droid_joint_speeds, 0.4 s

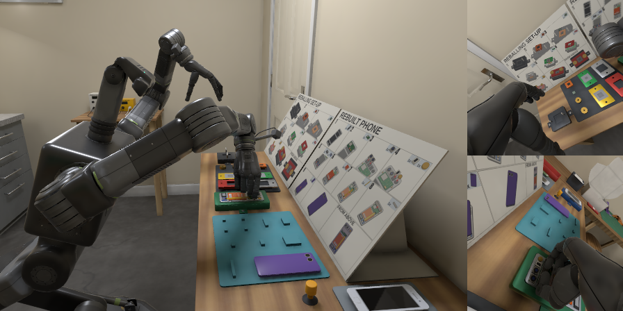R joints 140 -1 -114 77 -69 112 -21, 545 -39 21, 1 -3 -100, -4 -100 2, 0, tips 18 37 103, 19 59 104, 6 43 71, -10 40 64, -21 40 57. L joints 160 62 -76 107 103 -111 49, 419 291 271, 0 0 -100, -100 0 0, 96, tips 15 12 123, 21 -106 124, 4 -106 125, -13 -107 122, -28 -104 102. Torso joints 75. Base. Camera 387 -841 419, 12 94 -31, 99 -13 0

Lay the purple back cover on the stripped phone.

[0.01, 0.01, 0.01, -0.01, 0.01, 0.02, -0.02, 0.89, 0.000, -0.025, 0.010, -0.004, 0.026, 0.011, 0.000, -0.001, 0.003, 0.000, 0.000, 0.006, -0.001, 0.000, 0.006, 0.00, 0.00, 0.00, 0.00, 0.00, 0.00, 0.00, 0.00, 0.000, 0.000, 0.000, 0.000, 0.000, 0.000, 0.000, 0.000, 0.000, 0.000, 0.000, 0.000, 0.000, 0.000, 0.000, 0.000, 0.000, 0.000, 0.000]
